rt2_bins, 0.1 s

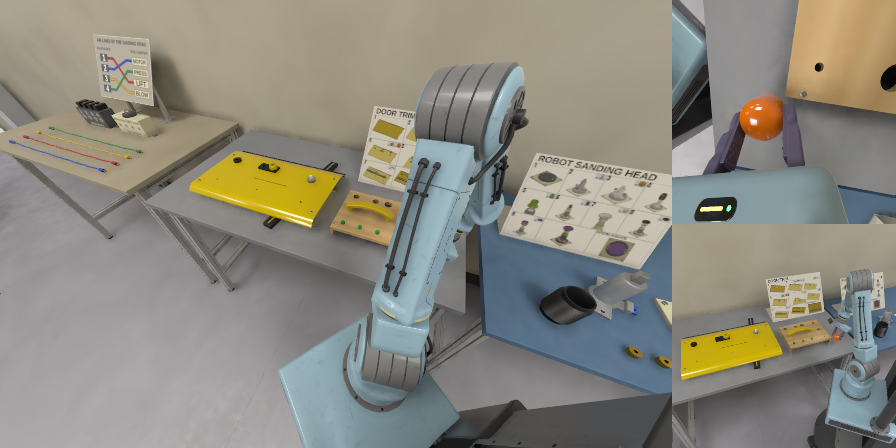R 226 -277 62, 22 35 -91, 85 -53 0, 42. Head -30 47. Camera 8 145 595, 59 -34 -73, -50 -87 0

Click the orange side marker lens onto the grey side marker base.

0 144 132 135 128 128 125 144 128 128
